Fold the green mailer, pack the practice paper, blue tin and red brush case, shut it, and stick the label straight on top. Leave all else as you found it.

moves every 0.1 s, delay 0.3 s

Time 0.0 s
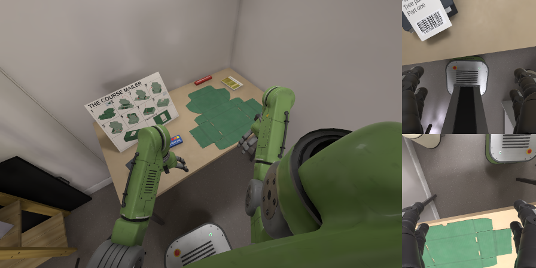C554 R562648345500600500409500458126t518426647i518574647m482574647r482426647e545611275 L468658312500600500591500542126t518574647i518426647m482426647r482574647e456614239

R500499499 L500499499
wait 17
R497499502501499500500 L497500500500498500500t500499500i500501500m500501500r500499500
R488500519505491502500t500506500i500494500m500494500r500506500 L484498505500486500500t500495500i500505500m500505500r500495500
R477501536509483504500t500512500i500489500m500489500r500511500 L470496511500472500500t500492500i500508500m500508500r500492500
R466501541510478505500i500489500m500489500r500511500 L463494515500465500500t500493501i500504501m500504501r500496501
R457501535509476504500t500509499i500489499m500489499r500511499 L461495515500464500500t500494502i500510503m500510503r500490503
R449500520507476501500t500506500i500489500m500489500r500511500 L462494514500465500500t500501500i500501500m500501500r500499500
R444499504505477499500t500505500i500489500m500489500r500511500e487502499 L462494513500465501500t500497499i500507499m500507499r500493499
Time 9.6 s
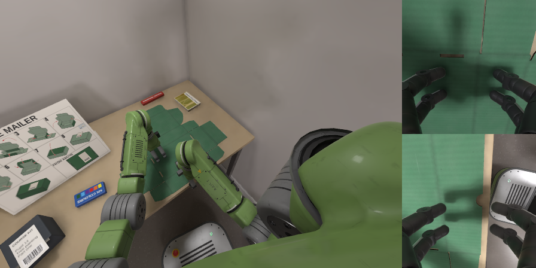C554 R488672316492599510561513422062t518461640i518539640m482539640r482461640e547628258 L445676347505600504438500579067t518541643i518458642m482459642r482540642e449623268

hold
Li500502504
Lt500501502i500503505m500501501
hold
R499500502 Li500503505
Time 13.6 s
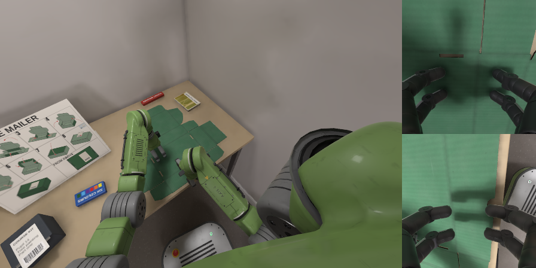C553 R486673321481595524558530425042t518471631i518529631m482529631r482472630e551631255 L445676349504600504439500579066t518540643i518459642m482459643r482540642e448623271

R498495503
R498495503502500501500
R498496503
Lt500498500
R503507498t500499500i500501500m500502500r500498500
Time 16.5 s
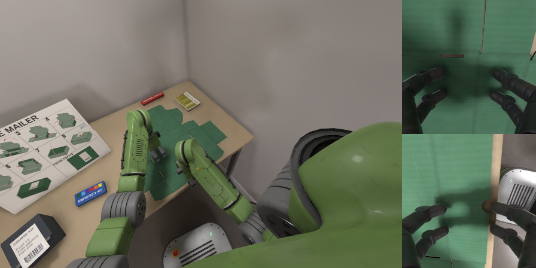C553 R486676321493599509561512421061t518462639i518539639m482539639r482461640e544630262 L445676349504600504439500579066t518541643i518459642m482459643r482540642e448623271

R499504503t500500501i500499500m500494500
Rt500499500m500492500 Li500494504
Ri500498499m500491500
Rm500490500
Li500493505
Rm500489500 Lt500498501
Ri500501500m500488500
R503503498m500487499
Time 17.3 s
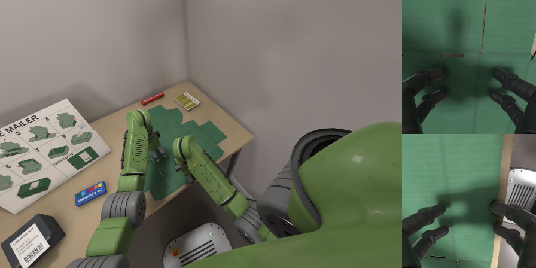C553 R485676323493599509561511421061t518461640i518538640m482544640r482461640e541630264 L445676349505600504439500579066t518541643i518459642m482459643r482540642e448623272

R507504493m500486499
R506505494
R502507499500500500500m500494500
R498506504m500498500
R495505507i500503502m500500501
R494505510i500503502m500501501
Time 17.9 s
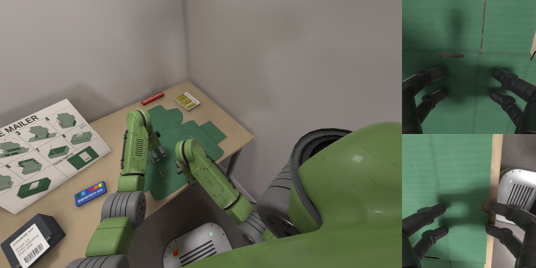C553 R487677320492599509561512421059t518461640i518537639m482532639r482461640e544630261 L445676349505600504439500579066t518541643i518459642m482459643r482540642e448623271

R493506510m500500501 Lt500498500i500492504
R495506509i500500502
R497507506i500499502
Rm500492501 Li500491504
Ri500497501m500491501 Lt500498500
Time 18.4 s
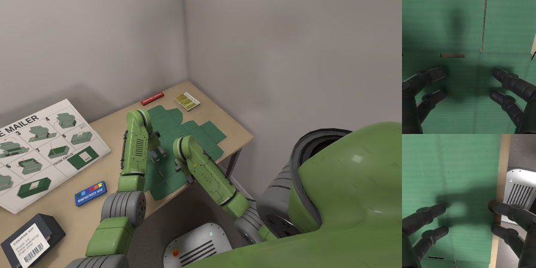C553 R485676323493599508561511422064t518461640i518541640m482542639r482461640e541630264 L445676349505600504439500579066t518541643i518460642m482459643r482540642e448623272

Rm500490501
Ri500496501m500489500
Rm500488500 Li500491504
Ri500495501
R499506503t500502498i500494498m500489498r500503497 Lt500498500
R503501497505500503500t500503501i500493500m500491500r500504500 Li500490504
R509496490508500506500t500507499i500488498m500486498r500511498 L502522495
R515497482510500508500t500514497i500481495m500479495r500519496 L507522487
R519502476512500509500t500514495i500480494m500480494r500520494 L513521479
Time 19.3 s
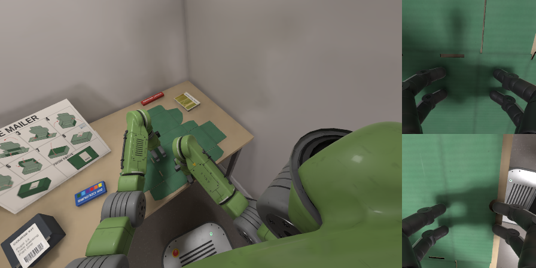C553 R485676323493599508561510421062t518461639i518540640m482542639r482461640e541630265 L445676349505600504439500579066t519541643i518459642m482459643r482540642e448623272

R517509478510501508500t500515493i500479491m500479491r500521491 L517522474
R511513485507501506500t500491499i500511496m500511496r500490496 L516521475t500495500i500481505
R505510493t500490496i500514497m500514497r500486497 L507521486t500494500i500474505m500498500
Rt500490497 L497521499i500470504
Rt500500497r500494499 L495521501t500495500i500467504m500496500
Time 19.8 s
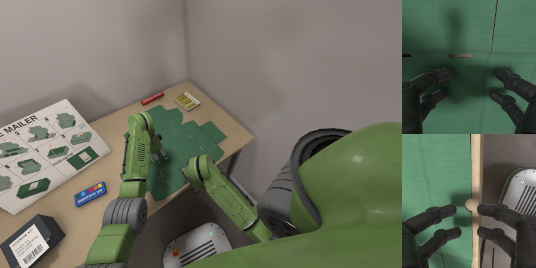C554 R492676313481595524558530425022t518478635i518516633m482516633r482484633e559630247 L448676344504600505439499579057t519544643i518472641m482461643r482540642e450625266

Rt500501500r500498500 Lt500498500i500469503
Rt500500501i500501500m500501500 Lt500501501i500471503
Rt500500499 Lt500503501i500471502m500501500
Rt500500499 Lt500505502
Lt500507502
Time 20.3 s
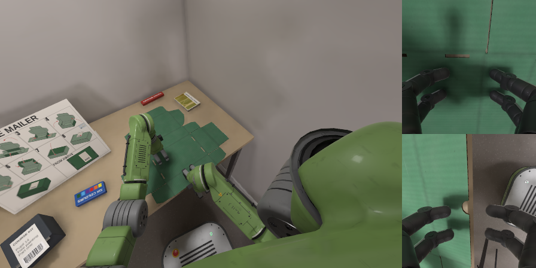C554 R493679311479594527557534425044t518470631i518530631m482530630r482470630e563630244 L449676344504600505439499579055t519535642i518465641m482458643r482540642e450625266

R500500500 Lt500508502i500471502
R500500499 Lt500509502
Lt500511502m500501500
Lt500512502i500470502
R499501501 Lt500513502m500502500
Lt500513502
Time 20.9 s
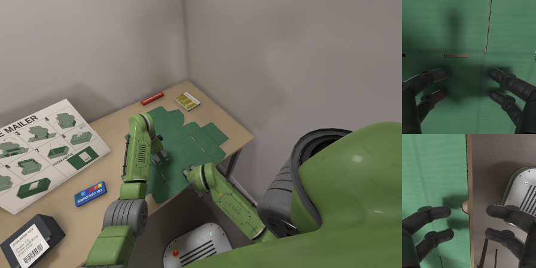C554 R493679311479594527557534425044t518470631i518530631m482530630r482470631e563630244 L448676344504600505439499579056t519535641i518464641m482458642r482540642e450625266

R497504504
R494509509 Lt499512502i500469501
R492510513 L501521494m500500501
R491505513 Lt499510502i500468501
R493499510
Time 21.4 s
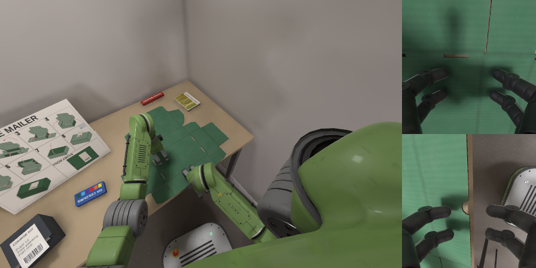C554 R493680312479594526557534425044t518470631i518530631m482530630r482470631e563630244 L448676344504600505439499579061t519540642i518464641m482460642r482540642e450625266

R496495506 Lt500508501m500499500
R498492504r500499500 Li500472501m500499500
R499493502500499500500 Lt500507501i500473501
R498494503
R497495504 Li500474502
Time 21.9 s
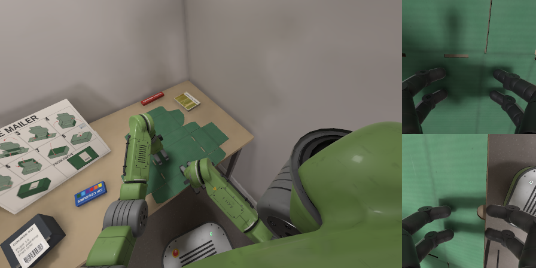C554 R490680316479594526557534425044t518470631i518530631m482530630r482470631e558632248 L448676345504600505439498579066t518541642i518460641m482460643r482540642e450625266

R495495506 Li500475502
R494494507m500498500 Lt500507502m500499500
R494493508501501500500
R495491508503501502500m500492499 Lt500506501i500476502
R495491507m500489498 Lt500506501i500476503
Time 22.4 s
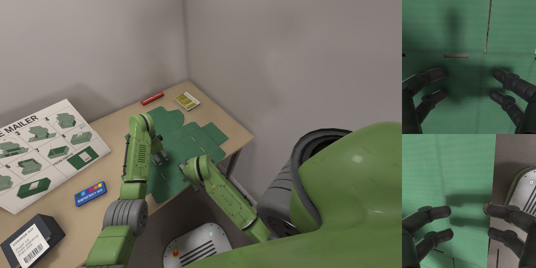C554 R489677318479594526558534426044t518470631i518530631m482535631r482469631e557632249 L448676345504600505439499579066t518541642i518459641m482459643r482540642e450625266

Rm500485497 Li500477503
R497498505501500501500m500483496 Lt500505501
Rm500481495 Li500477503
Rm500479495 Lt500504501
Rt500501500m500477494r500501500
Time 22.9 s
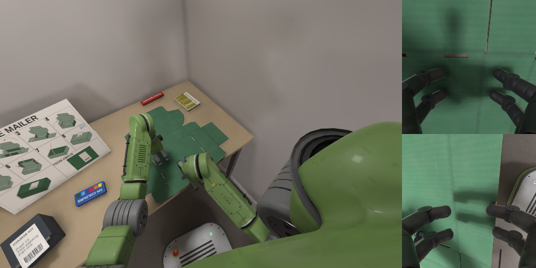C553 R488673319477593528557536427044t518470631i518530631m482541633r482469631e556632250 L448676345504600505439499579066t518542642i518460641m482459643r482540642e450625267

R497499504502501501500m500476493 Lt500503501i500477503
R497498504503501502500i500499500m500474492
R497498504503501503500m500474492r500501500 Lt500502501i500478503
R496498504504500503500t500502500m500487498
R496497505504501503500t500501500i500499500m500484497r500501500
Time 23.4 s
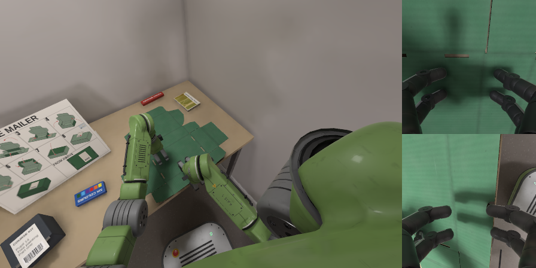C553 R488673319476593530557538427044t518470631i518530631m482537631r482470631e556632249 L448676345504600505439499579066t519542643i518461641m482459643r482540642e450625267

R496496505504501503500t500501500m500493499 Lt499501501
R496496505503501503500t500502499i500496499r500504499 Li500478504
R496495505503501503500t500505499i500493498m500489497r500507498 Lt499501501
R496494504t500507498i500489496m500483495r500511496 Lt499501501i500479504
R496494504502501501500t500505499i500493498m500484496r500507498 Lt500501501
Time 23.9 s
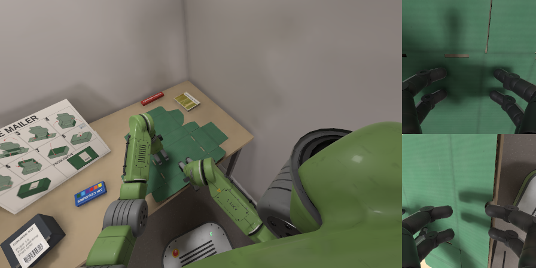C553 R488672319472590535556544430041t518472631i518529630m482536632r482471630e560631246 L448676345504600505439499579066t519542643i518461641m482459643r482540642e450625267

R496493505t500502499i500497499r500503499
R496493505501501501500t500495502i500507503m500490499r500493503 Lt500500501
R496493505m500489499
R496494505m500487498
R496494505m500485497
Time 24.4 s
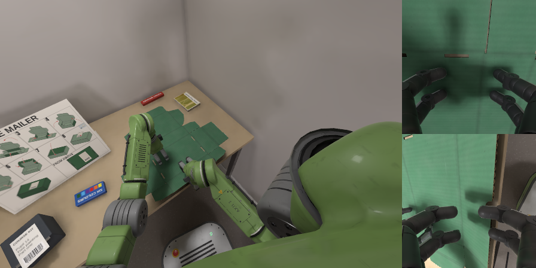C553 R488669319471588537555547431025t518478629i518520628m482535631r482480628e561631246 L448676345504600505439499579066t518542643i518460641m482459643r482540642e450625267

R495494505t500499500m500484496 Li500480503
R494493507i500501500m500483495r500499500
R494493508499500500500m500484495
R494494508498500499500m500485495
R496497505497501498500t500498500i500503500m500490497r500497500
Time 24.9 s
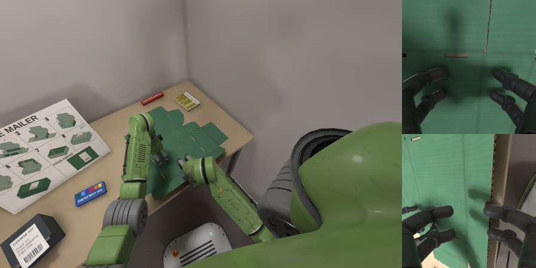C553 R487666320470588537554548431038t518473631i518527630m482533632r482473630e560631246 L448676345504600505439499579066t519541643i518460641m482459643r482540642e449625267

R504507494495501496500
R511518485494501495500t500497500i500503500m500496498
R512528485495500497500m500498498
R508530489497500498500t500499500m500502500 Li500482504
R504521495m500508502
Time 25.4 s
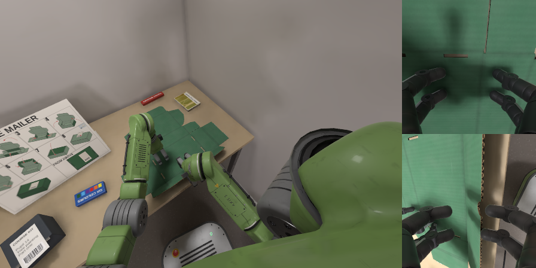C554 R488666319474591532556541428042t518471631i518529630m482523629r482471630e557630248 L448676345504600505439499579066t519540643i518459641m482459643r482540642e450625266

Rm500508503 Lt499501500
Rm500507502 Li500482504
hold
R499501503
R495502509 Li500482504
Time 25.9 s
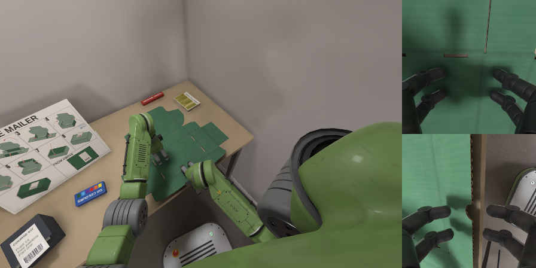C554 R491676315477593529557537427045t518469631i518530630m482528630r482470630e561631245 L448676345504600504439499579066t518541643i518460641m482459643r482540642e450625267

R490500515
R486486518 Lt500500501
R485473520
R485470526 Li500482504
R485476533
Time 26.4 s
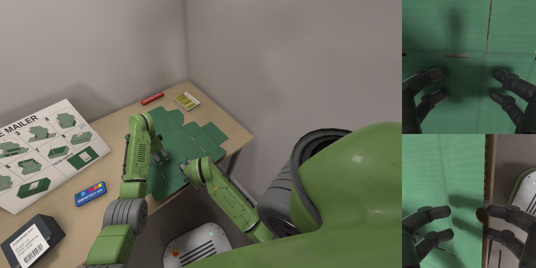C554 R489675318477593529557537427045t518469631i518531630m482530631r482470630e558632248 L448676345505600504439500579066t518541642i518460642m482459643r482540642e450625267

R488487541m500497499
R491497545i500496499m500495499
R495507547498500498500 Lt500499501
R500510540496500497500t500498501i500498501m500497500r500497501
R512502517495500496500
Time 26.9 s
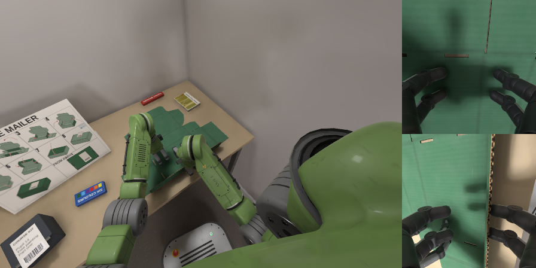C553 R482664334477593529557537427048t518469631i518533631m482534631r482470630e545632260 L449676345505600504439499579066t518542643i518460642m482459643r482540642e450625267

R525493494495500496500t500498501i500500502m500498502r500497502
R533492482496500496500t500495506i500504508m500504508r500495507
R538497485497500497500t500497503i500503505m500503506r500497504
R542505499494500495500t500494508i500508510m500509512r500493510
R544509513492500493500t500497504i500502501m500503503r500498502
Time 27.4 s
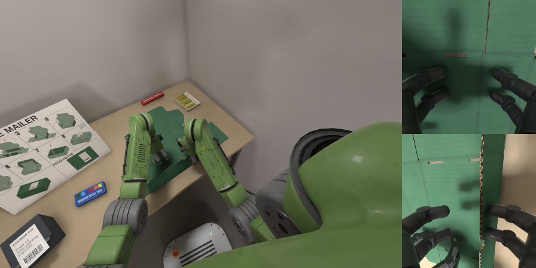C554 R488664342482596521559528424049t518467632i518532632m482532632r482467632e538630269 L449676345505600504439499579065t518540643i518459642m482459643r482540642e450625266

R542510524492500493500t500495508i500506507m500506507r500494508 L501522493
R540509529494500495500t500500501i500501500m500500498r500500501
R539508531495500496500t500495506i500505506m500505505r500495506
R535507531496500496500m500503503
R514506529
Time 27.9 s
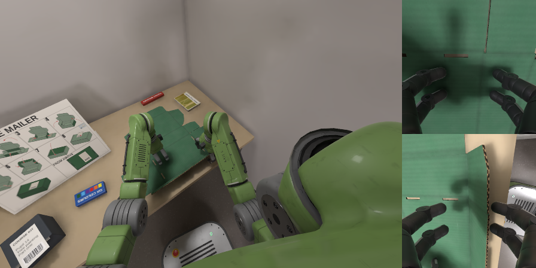C554 R510667346490599511561515422064t518460642i518541642m482541643r482459642e540627268 L449676345505600504439499579065t518541643i518460642m482459643r482540642e450625267

R493504526
R483498522
R482492520 Lt500501500
R481490516
R478490513
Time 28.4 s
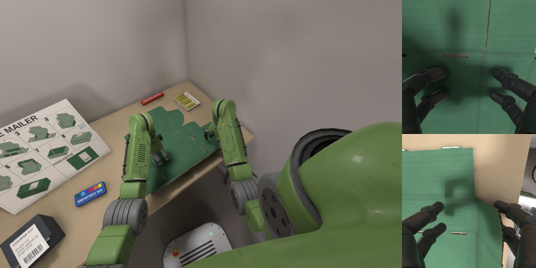C554 R518669360494600506562508422072t518456647i518544646m482545646r482455646e538624282 L448676344504600504439499579065t518541643i518460642m482459643r482540642e450625266

R473489508m500496500
R470491501
R469494492m500495500
R471499484m500496500
R477503477m500497500 Li500482503
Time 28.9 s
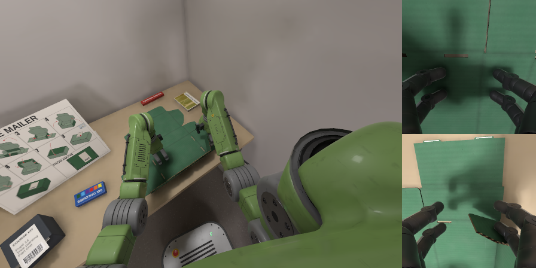C554 R507664366494600507562509422072t518456647i518544646m482547647r482455646e533621291 L448676344505600504439500579066t519541642i518460642m482459643r482540642e450625266

R487504479
R501499502
R513492525t500501498i500499499m500500499r500502499
R524485533t500504500i500493500m500495500r500507500
R529483530500502500500t500510499i500486498m500488498r500515498
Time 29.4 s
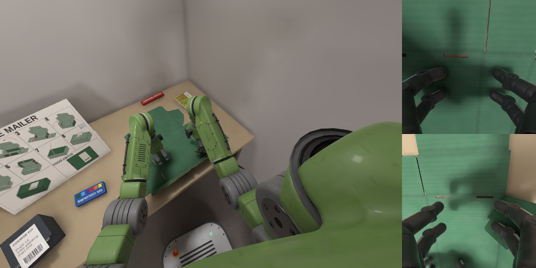C554 R496664358494600507562509422072t518456647i518544646m482542647r482455646e531622287 L449676345505600504439500579066t519541642i518460642m482459643r482540642e450625267

R522485525500507500500t500518498i500474495m500475495r500526495 Li500482504
R511489521499513499500t500516497i500477494m500477494r500523494 L500521494t499501501
R501495517498517499500t500494497i500509497m500510497r500491497 L495521503
R494500515498519499500t500490494i500515495m500515495r500485495 L489521512i500483504
R489504516498524499500i500515495m500516495r500485495 L486521518t500504502
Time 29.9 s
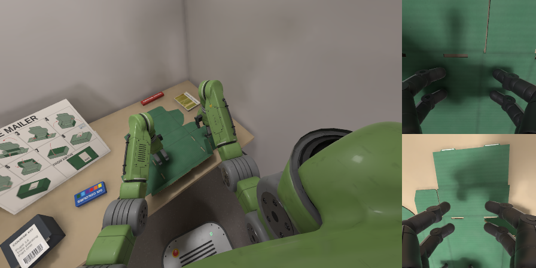C554 R507657372494600506556508418040t518469645i518526644m482526644r482474643e531617297 L448676344505600504439500579066t519541642i518459642m482459643r482540642e450625266

R486505519498528499500t500499494i500504494m500504494r500496494 L488521516t500507502i500497503
R484506521497531500500t500502495i500499493m500499493r500501493 L498520501t500512503i500509503
R483506522497533500500t500502497i500497494m500497494r500503494 L507520488t500510503i500517506m500506500r500498501
R484507521497533500500t500501498i500497495m500497495r500503495 L507520487t500503501i500527505m500513498r500489499
R484509520497533501500t500501498i500498498m500497498r500502498 Lt500493500i500531504m500520497r500482497
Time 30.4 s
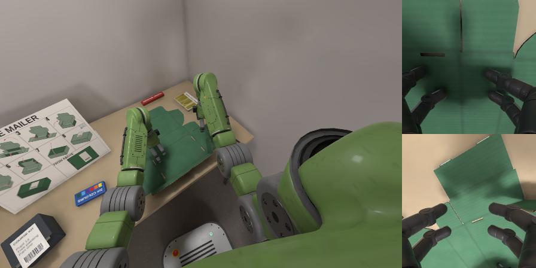C553 R503657381498600503517504402055t518463637i518535636m482535636r482465636e528614308 L444676352505600503439501579081t518528640i518432642m482458643r482538642e447621275

R485511520496534502500t500502497 Lt500491499m500515497
R486513519496533502500t500504496i500499500m500499500r500501500 L502521494t500492499i500527503m500507498r500493498
R487514519496533503500t500504499i500496499m500496499r500504499 Li500526503m500501500r500499500
R488518517496531504500t500504500i500492497m500492497r500508497 Lt500498500i500523503m500497501r500503501
R490527514497525504500t500501499i500501500m500501500r500499500 Lt500500501i500520504m500495502r500505502
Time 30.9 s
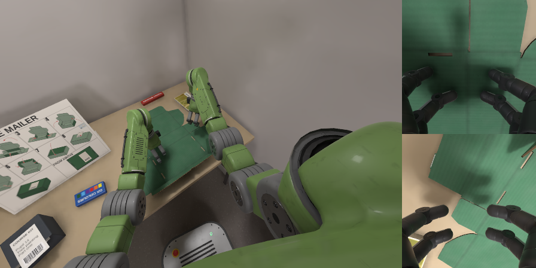C554 R495661391498600497457496410049t518466633i518531631m482531631r482469631e522611320 L446676349506600502439502579075t518533641i518442643m482476640r482524640e448622272

R493533510498518503500i500503501m500503501r500497501 Lt500502502i500518504m500493502r500507502
R496523506499510502500 Lt500503502i500516504m500493501r500507501
Rr500498501 Lt500504502i500514504m500494501r500506501
Lt500505502i500513504m500495500r500505500
hold
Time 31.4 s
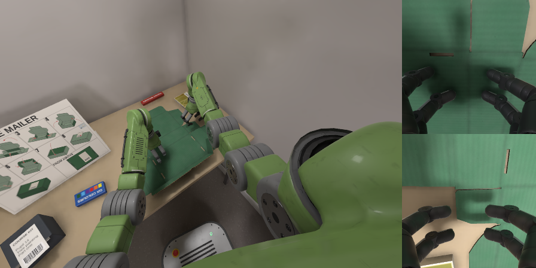C554 R489673397491599492422488438044t518470631i518530630m482529630r482470630e520607330 L446676349506600502439502580073t518531640i518443643m482472642r482528642e448622272

Lt500505502
Li500512504
R500502501 Lm500499500r500501500
R501502501
hold
R500501501
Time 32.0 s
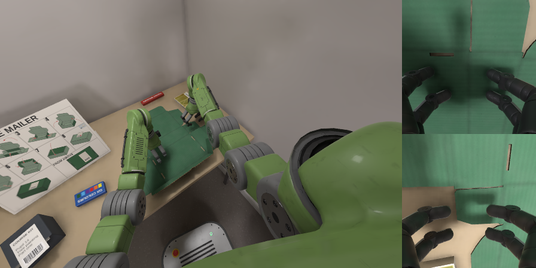C554 R489674398490599493422488439045t518470630i518531631m482530631r482469631e520607330 L446676349506600502439502580073t518531641i518443643m482466642r482534642e448622272

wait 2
R501504498
R504509494
R506513491499499499500
R506514490
R502510491
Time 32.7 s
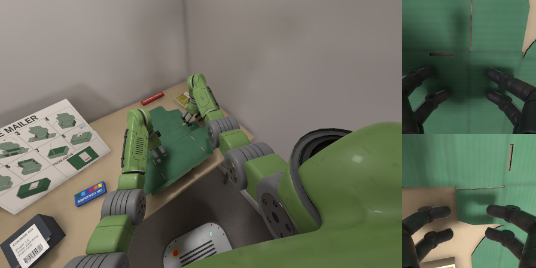C554 R490675398490599493422488439045t518470630i518531631m482530631r482469631e520608330 L446676349506600502439502580073t518531641i518443643m482465642r482535642e448622272

R497506493 Li500513504m500501500r500499500
R493503494
R492502494
R493501495
R495499496t500503500i500497499m500497499r500505499
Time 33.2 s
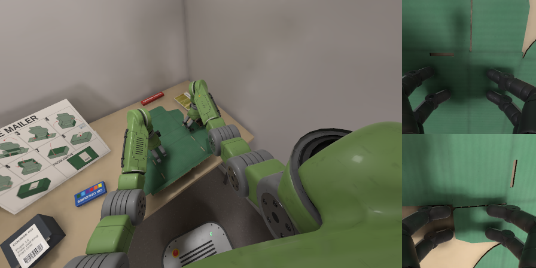C554 R491679393491599492422488438045t518470630i518531631m482530631r482470630e521613325 L446676349506600502439502580073t518532641i518443643m482465642r482535642e448622272

R496496497t500506499i500494498m500494498r500509497
R496493497m500494498
R495491496t500507498i500495498m500495498r500510497
R493489495t500507498i500497499m500496499r500510497
R491488494t500506498i500499500m500499500r500508498
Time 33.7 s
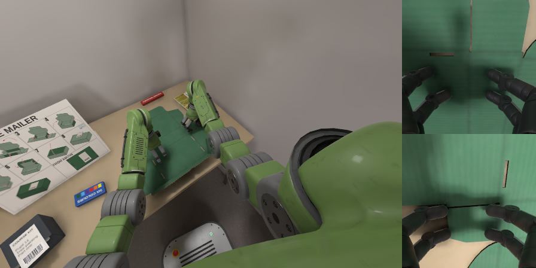C554 R490678391491599493422488438047t518465632i518528630m482528630r482466631e521614324 L445676349506600501440502580073t519531641i518443643m482466642r482534642e448622272

R489486492t500505499i500502501m500502501r500507499
R486486490t500504499i500503501m500504501r500505499
R484487488i500504501m500504501r500504499
R482491487t500503500i500503501m500503501r500504500
R482495486m500502501r500503500
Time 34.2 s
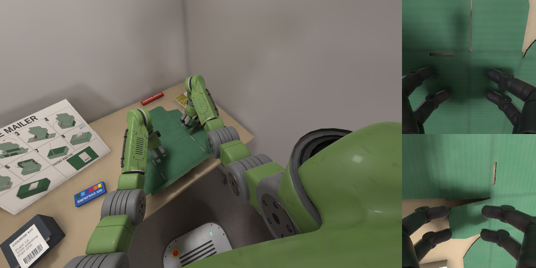C554 R488670391491599493422489438042t518466631i518524629m482523629r482467630e520613323 L445676349506600501440502580073t519531641i518443643m482466642r482534642e448622272

R481500485r500504500
R480505485t500504500i500499500r500506500
R479510484m500499500 Lt500505502i500511504m500498501r500502501
R479516484t500503502 Lt500506502i500509504m500497501r500503501
R480520485i500501500m500500499r500500503 Li500508504m500496501r500504501
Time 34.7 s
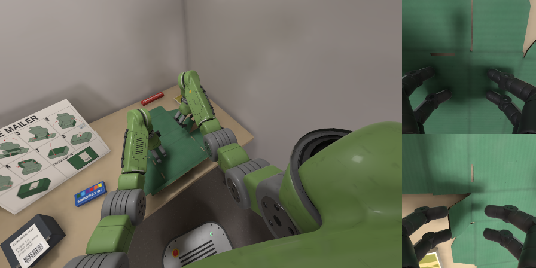C553 R482662386491599494422490438045t518466630i518528630m482528630r482468629e517613321 L445676349506600502440502580073t519532641i518444643m482466642r482534642e448622273

R482523487496499502500m500501500r500496504 Lt500506501i500507503m500497500
R484524488495500503500t500494505m500502500 Li500506503r500503500
R484515490496500505500t500497501i500503501m500503501r500493504 Lm500498500
R485512489497500505500r500495503 Lt500508502i500507504
R486514490497500504500r500495502
